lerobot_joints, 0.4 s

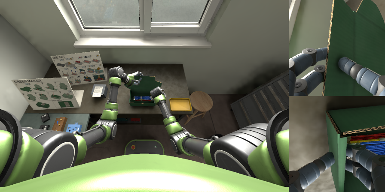R joints -19 4 85 -30 -84 -65, 533 -103 807, 27 24 -93, -6 97 23, 4, tips 0 -10 144, 12 11 147, -12 11 146. L joints -5 14 95 30 -100 -18, 631 29 1001, 59 -66 -46, -61 0 -79, 3, tips 0 11 141, 12 -16 145, -12 -2 144. Torso joints 702. Base. Head 0 62. Camera 98 0 1688, 47 0 -88, 0 -100 0
{"right_j1.pos": -18.9, "right_j2.pos": 4.4, "right_j3.pos": 85.1, "right_j4.pos": -29.8, "right_j5.pos": -84.3, "right_j6.pos": -65.5, "right_grip.pos": 3, "right_thumb_x.pos": 0.0, "right_thumb_y.pos": -10.0, "right_thumb_z.pos": 144.1, "right_index_x.pos": 11.5, "right_index_y.pos": 10.6, "right_index_z.pos": 146.6, "right_middle_x.pos": -11.5, "right_middle_y.pos": 10.6, "right_middle_z.pos": 146.4, "left_j1.pos": -5.5, "left_j2.pos": 13.7, "left_j3.pos": 94.8, "left_j4.pos": 30.3, "left_j5.pos": -99.7, "left_j6.pos": -17.7, "left_grip.pos": 2, "left_thumb_x.pos": 0.0, "left_thumb_y.pos": 10.8, "left_thumb_z.pos": 140.8, "left_index_x.pos": 11.5, "left_index_y.pos": -16.3, "left_index_z.pos": 145.1, "left_middle_x.pos": -11.5, "left_middle_y.pos": -2.4, "left_middle_z.pos": 144.1, "t1.pos": 701.7, "forward.pos": 0.0, "left.pos": 0.0, "turn_left.pos": 0.0, "pan.pos": 0.0, "tilt.pos": 62.0}

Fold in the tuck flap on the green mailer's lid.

{"right_j1.pos": -18.8, "right_j2.pos": 4.5, "right_j3.pos": 85.1, "right_j4.pos": -29.7, "right_j5.pos": -84.3, "right_j6.pos": -65.5, "right_grip.pos": 0, "right_thumb_x.pos": 0.0, "right_thumb_y.pos": 12.5, "right_thumb_z.pos": 131.8, "right_index_x.pos": 11.5, "right_index_y.pos": -10.7, "right_index_z.pos": 136.1, "right_middle_x.pos": -11.5, "right_middle_y.pos": -9.8, "right_middle_z.pos": 136.0, "left_j1.pos": -2.5, "left_j2.pos": 3.6, "left_j3.pos": 95.8, "left_j4.pos": 36.1, "left_j5.pos": -81.4, "left_j6.pos": -41.5, "left_grip.pos": 0, "left_thumb_x.pos": 0.0, "left_thumb_y.pos": -3.8, "left_thumb_z.pos": 135.0, "left_index_x.pos": 11.5, "left_index_y.pos": 1.9, "left_index_z.pos": 137.6, "left_middle_x.pos": -11.5, "left_middle_y.pos": 16.1, "left_middle_z.pos": 134.7, "t1.pos": 701.6, "forward.pos": 0.1, "left.pos": -0.1, "turn_left.pos": 0.0, "pan.pos": 0.0, "tilt.pos": 62.0}
